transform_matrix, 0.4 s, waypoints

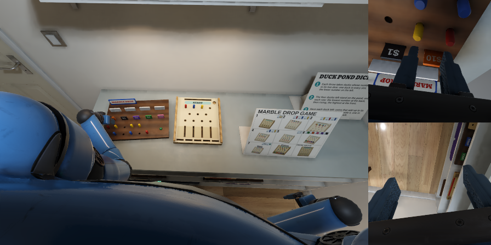R 235 -438 127, 0 0 -100, 82 58 0, 94. L 396 594 81, 39 14 -91, -34 94 0, 34. Base. Camera 94 20 876, 48 15 -87, 30 -95 0
right matrix: -0.577 0.816 0.001 0.235 0.816 0.577 0.003 -0.438 0.002 0.003 -1.000 0.127; gripper: 0.094
left matrix: -0.858 -0.339 0.385 0.396 -0.311 0.941 0.136 0.594 -0.409 -0.003 -0.913 0.081; gripper: 0.034
base: 0.000 0.000 0.000

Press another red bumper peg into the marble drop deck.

right matrix: -0.577 0.816 0.001 0.235 0.816 0.577 0.003 -0.438 0.002 0.002 -1.000 0.127
left matrix: -0.855 -0.351 0.382 0.381 -0.319 0.936 0.147 0.619 -0.410 0.004 -0.912 0.074
